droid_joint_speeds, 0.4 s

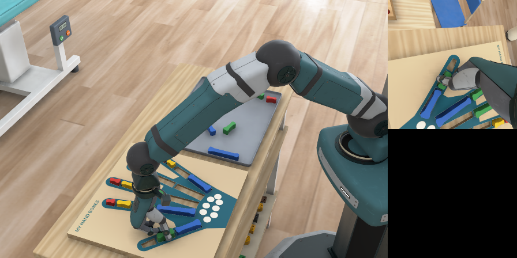R joints -2 48 81 51 3, 603 37 28, -60 1 -80, 80 -1 -60, 0, tips 48 43 120, 20 45 120, 5 41 64. Torso joints 530. Base. Camera 727 819 1001, -19 -75 -64, -97 25 0

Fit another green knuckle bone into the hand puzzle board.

[0.00, 0.01, 0.00, -0.01, 0.00, 1.00, 0.012, -0.011, -0.002, 0.000, 0.000, 0.000, 0.000, 0.000, 0.000, 0.000, 0.000, 0.000, 0.000]
